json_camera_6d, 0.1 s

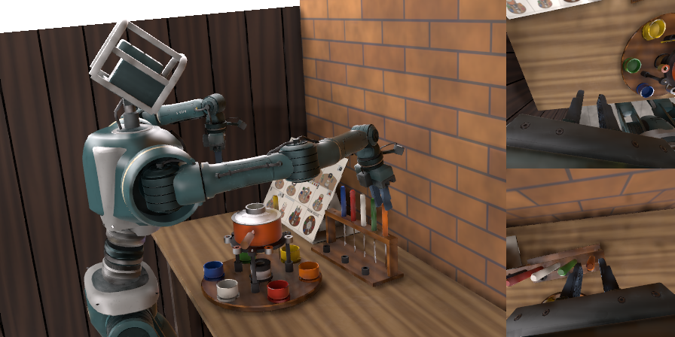R 360 97 1728, 32 88 36, 46 19 -87, 30. L -106 -2 2020, 8 96 27, 1 27 -96, 26. Base. Camera 803, -8 -96 -27
{"right": {"position": [0.360, 0.097, 1.728], "rotation": [0.830, -0.443, 0.339, 0.457, 0.191, -0.869], "gripper": 0.030}, "left": {"position": [-0.106, -0.002, 2.020], "rotation": [0.997, -0.082, -0.014, 0.008, 0.268, -0.963], "gripper": 0.026}, "base": [0.000, 0.000, 0.000]}

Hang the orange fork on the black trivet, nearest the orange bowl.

{"right": {"position": [0.362, 0.102, 1.730], "rotation": [0.830, -0.444, 0.337, 0.455, 0.191, -0.870], "gripper": 0.000}, "left": {"position": [-0.107, -0.002, 2.020], "rotation": [0.997, -0.082, -0.014, 0.008, 0.268, -0.963], "gripper": 0.026}, "base": [0.000, 0.000, 0.000]}
